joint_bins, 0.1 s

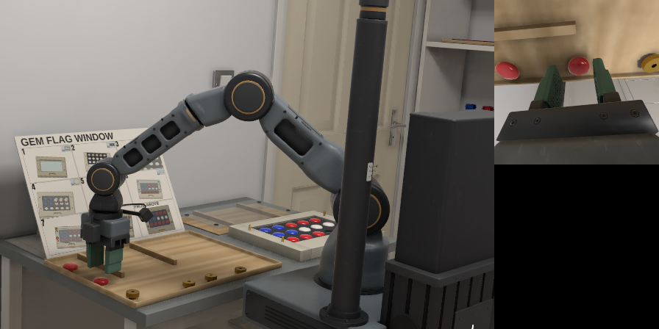R joints -44 43 87 0 50 124, 431 364 45, 0 0 -100, -98 -17 0, 43. Torso joints 471. Base. Camera -876 1197 561, 72 -67 -18, -67 -74 7

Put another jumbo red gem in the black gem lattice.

128 130 129 128 125 128 117 128 128 128 128
